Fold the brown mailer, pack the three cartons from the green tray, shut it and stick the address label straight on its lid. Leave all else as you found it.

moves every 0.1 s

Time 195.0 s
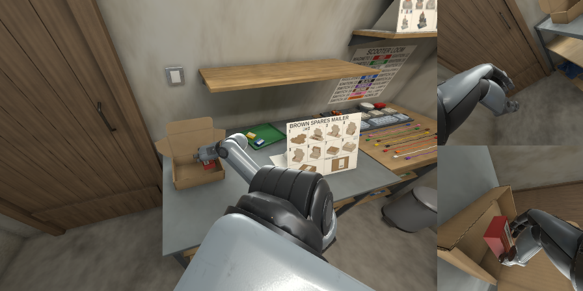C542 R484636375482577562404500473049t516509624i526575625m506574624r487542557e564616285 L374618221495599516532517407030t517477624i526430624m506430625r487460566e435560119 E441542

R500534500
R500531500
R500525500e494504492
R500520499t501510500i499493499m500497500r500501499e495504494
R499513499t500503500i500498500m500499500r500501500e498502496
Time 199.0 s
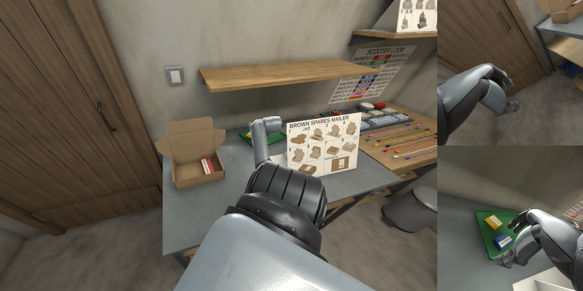C542 R562636417494599515538488592070t517503624i528590625m506590624r487540567e542621303 L374618221495599516532517407030t517477624i526430624m506430625r487460566e435560119 E441542

R511504522500528510500
R511504521499528511500
R511504520499527511500
R509503515500521509500
hold
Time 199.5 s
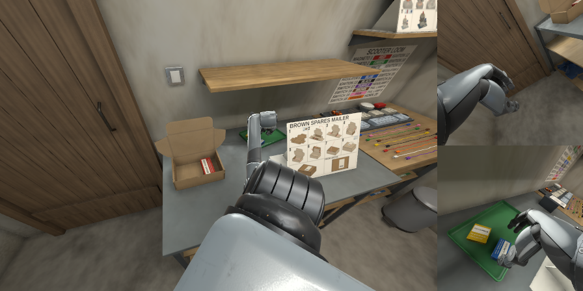C542 R567638426482597519575501566070t517503624i528590625m506590624r487540567e533616317 L374618221495599516532517407030t517477624i526430624m506430625r487460566e435560118 E441542

R500499501500502500500
hold
hold
R500500501
R500502501
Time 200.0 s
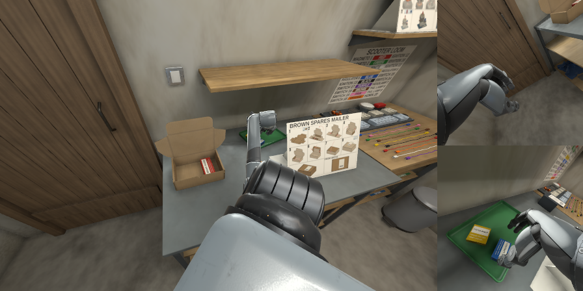C542 R567638427483597519576500566070t517503624i528590625m506590624r487540567e533616318 L374618221495599516532517407030t517477624i526430624m506430625r487460566e435560119 E441542

R499510501
R498519500
R499523500500501500500
R499522500
R499519500
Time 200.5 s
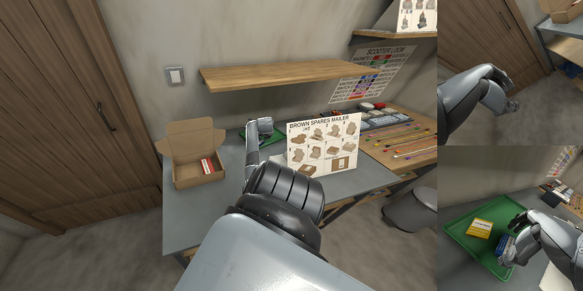C542 R566648427483597519576500565070t517503624i528590625m506590624r487540567e532617316 L374618221495599516532517407030t517477624i526430624m506430625r487460566e435560119 E441542

R500517500t500503500i500497500m500497500
R500514500t500505500i500495500m500495500
R500511500t500505500m500495500
R500506500t500505500i500495500m500495500
Rt500504500i500495500m500495500
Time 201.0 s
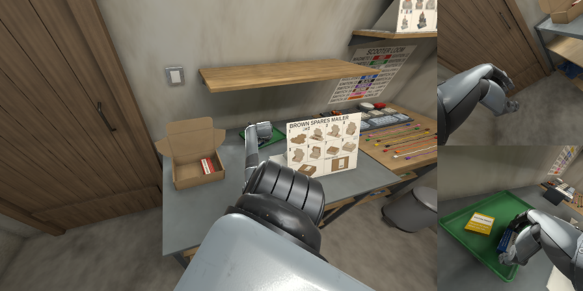C542 R566653427484597520576500565059t517509624i527584625m506585624r487540567e532618315 L374618221495599516532517407030t517477624i526430624m506430625r487460566e435560119 E441542

Rt500504500i500495500
Rt500499500i500501500m500495500
Rt500502500i500499500m500499500
Rt500508500i500497500m500498500r500500499
Rt501514500i500494500m500496500r500500497
Rt501514499i500493499m500494499
R500501500i499492499m500493499r500500497
R500495500m500492499r500500497
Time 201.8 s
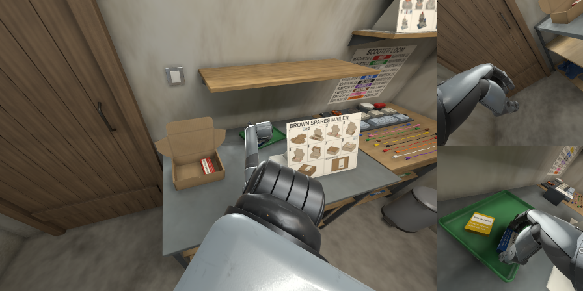C542 R566653427484597520576500565055t517511624i527582624m506583624r487540563e532618315 L374618221495599516532517407030t517477624i526430624m506430625r487460566e435560119 E441542

R499487500r500500497
R500476500t501513499r500500497
R499469497500499499500
R490465486498496493500m500494499r500501497
R480465474496493487500
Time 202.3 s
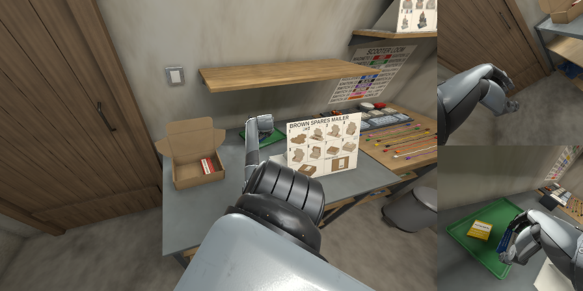C542 R564641425487597518574497567054t517511624i527582624m506582624r487540559e531618315 L374618221495599516532517407030t517477624i526430624m506430625r487460566e434560119 E441542

R471470465495492486500
R465474459495492489500r500501499
R461479457495492491500e493511472
R458483458495491493500e493509473
R456488460494491495500
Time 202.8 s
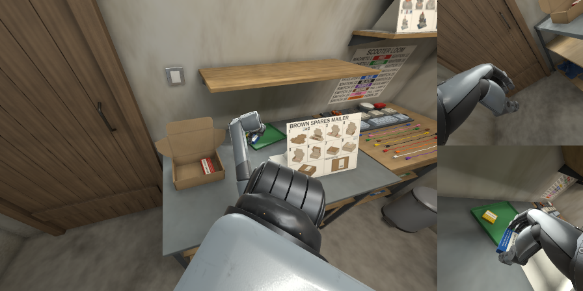C542 R546627404505599510562489578054t517511624i527582624m506582624r487542557e527624301 L374618221495599516532517407030t517477624i526430624m506430625r487460566e435560119 E441542

R454490461494491497500
R452492463495490498500
R451494464496489499500
R450496466496489501500
R448498468495488502500e490502482
